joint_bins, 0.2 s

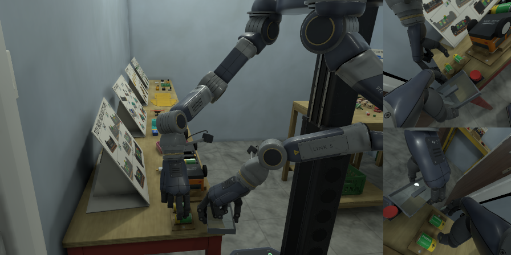R joints -27 50 -49 36 56 -57 -45, 431 201 64, 0 -18 -98, -3 98 -18, 51, tips 15 14 124, 24 79 125, 7 80 125, -10 41 66, -21 39 59. L joints -55 -44 34 108 14 -35 17, 323 243 46, 0 0 -100, -98 18 0, 68, tips 16 -6 124, 23 -89 125, 7 -89 126, -10 -43 56, -22 -42 51. Torso joints 720. Base. Camera 496 844 530, -13 -93 -34, -99 13 2

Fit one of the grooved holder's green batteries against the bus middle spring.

126 128 129 123 129 131 126 133 128 128 128 128 128 128 128 128 128 128 128 128 128 128 128 128 128 128 128 128 128 128 140 128 128 128 128 128 128 128 128 128 128 128 128 128 128 128 128 128 128 128
